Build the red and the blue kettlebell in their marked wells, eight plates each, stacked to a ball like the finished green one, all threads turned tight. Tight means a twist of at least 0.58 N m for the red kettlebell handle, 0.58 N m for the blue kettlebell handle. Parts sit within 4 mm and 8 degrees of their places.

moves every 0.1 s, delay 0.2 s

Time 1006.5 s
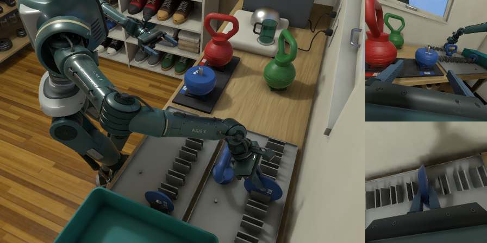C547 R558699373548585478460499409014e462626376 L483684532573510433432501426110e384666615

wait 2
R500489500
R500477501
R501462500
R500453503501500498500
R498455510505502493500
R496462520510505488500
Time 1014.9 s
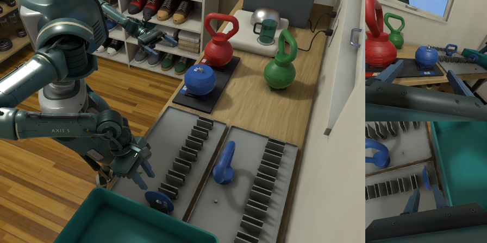C547 R474686367537592484460500408033e380622370 L483683531573510433432501426110e385666616

R503507499
R508518496501501500500
R511526494
R512529494e518507492
R510525495e516509493
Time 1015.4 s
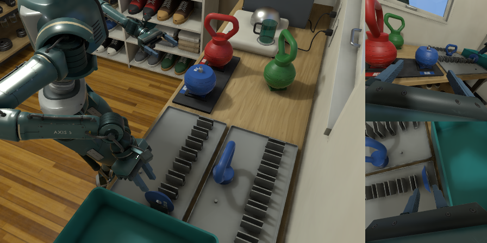C547 R476691365536592484459501409033e384623367 L483684532573510433432501426110e385666616

R508519497
R505512498500500500500
hold
hold
R499499500500500500467
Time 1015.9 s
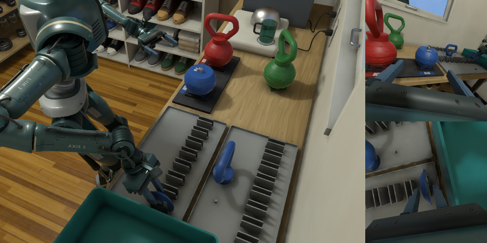C547 R481701364536592485459501409033e390625365 L483684532573510433432501426110e385666616

hold
R500500500
hold
hold
hold
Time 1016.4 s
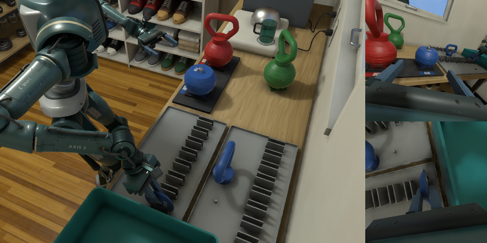C547 R480701364536592485459501409014e390625365 L483684532573510433432501426110e385666616

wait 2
R500489501
R500478501
R501465500e491497504
R501459502500501499500e489499504
R506463512504504495500
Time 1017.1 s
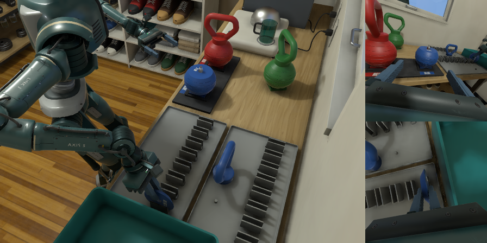C547 R480695364535592485459501409014e388624366 L483684531573510433432501426110e385666616

R513473524508507491500
R520483537510508489500
R525489545510507490500e515510495
R527494549509506491500e524510492 Le500501500
R527495550509506491500e528509492
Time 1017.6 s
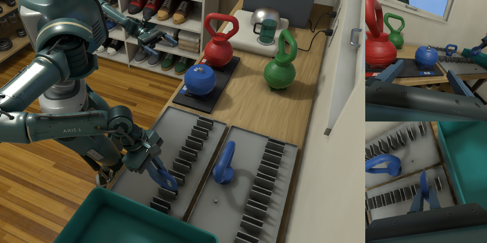C547 R487681375545589491451516414014e389627365 L483683531573510433432501426110e385667616

R527495550510505491500e531506492
R527495550511504490500e534505494
R527496550512504490500e536505495
R527494550512504490500e539502496
R526494550512503491500e542500498
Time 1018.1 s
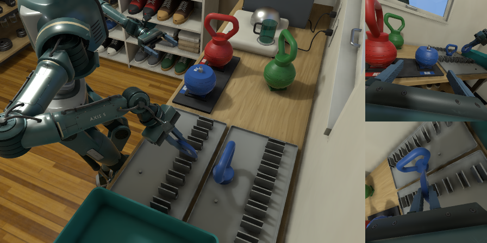C547 R501679402559581502448539424014e407630361 L483684531573510433432501426110e385666616

R525493551513502490500e542500501
R523492551513502490500
R521491552514501490500
R519489553514501490500
R516489553514501490500
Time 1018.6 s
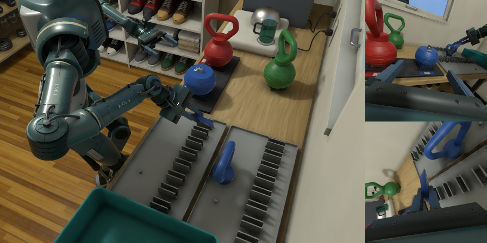C547 R515677428572568516454563438014e431629362 L483684531573510433432501426110e385666616

R512488554514500489500
R509488554514500489500
R504488554515500489500
R500489555515500489500e548505532
R494491554514501489500e548511538
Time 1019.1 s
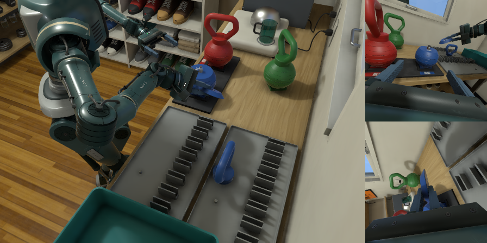C547 R522671457583548530467584457014e457627372 L483684531573510433432501426110e385666616

R490493553514502489500e546519543
R486498551515502489500e541527549
R485504547515502488500e534533551
R486513541515502488500e524539549
R488519532514502489500
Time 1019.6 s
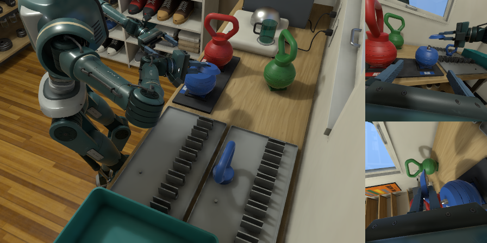C547 R517669485590522537484597482014e480638396 L483684532573510433432501426110e385666616

R492513519509501492500
R496504506
hold
hold
R500505501500499501500
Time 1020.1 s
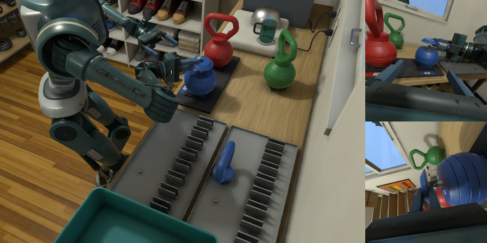C547 R513676496593504536496600498014e483650408 L483684532573510433432501426110e385666616

R500511501499499503500
R499513500
R500510500
hold
hold
